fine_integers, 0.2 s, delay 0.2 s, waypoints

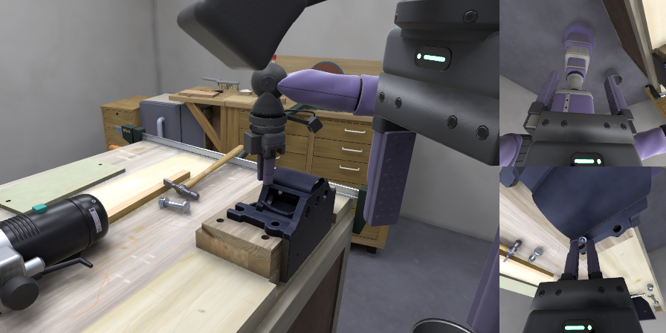R 274 -492 1042, 0 0 -100, -26 96 0, 11. L 328 -14 1221, 0 0 -100, 0 -100 0, 68. Camera 442 103 1313, -21 -90 -38, -98 21 3
27420,-49203,104218,4173,-31094,-62,1136,32764,-1359,122071,-31394,-6,29,6800

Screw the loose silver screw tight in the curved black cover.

27131,-48815,104188,15274,-27476,-39,1136,32747,-1392,122062,-31404,-3,13,6800
